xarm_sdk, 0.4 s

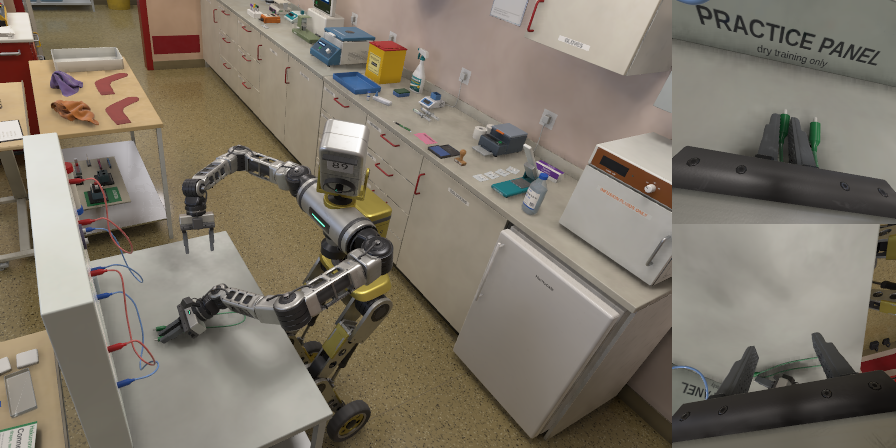R 412 -255 108, 11 39 -91, -97 26 0, 70. L 615 -20 15, 85 -11 -51, -13 -99 0, 12. Base. Camera 812 968 1168, -50 -63 -59, -83 55 11
right.set_servo_cartesian([411.8, -255.4, 107.9, -179.9, 24.0, -105.1])
right.set_gripper_position(543)
left.set_servo_cartesian([614.6, -20.5, 14.7, -180.0, -59.1, -7.2])
left.set_gripper_position(95)
base.move(0.0, 0.0, 0.0)

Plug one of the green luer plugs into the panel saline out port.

right.set_servo_cartesian([424.0, -248.9, 108.7, -179.8, 24.7, -105.1])
left.set_servo_cartesian([614.0, -21.7, 55.4, -182.1, -59.2, -5.4])
left.set_gripper_position(0)
base.move(0.0, -0.1, 0.0)
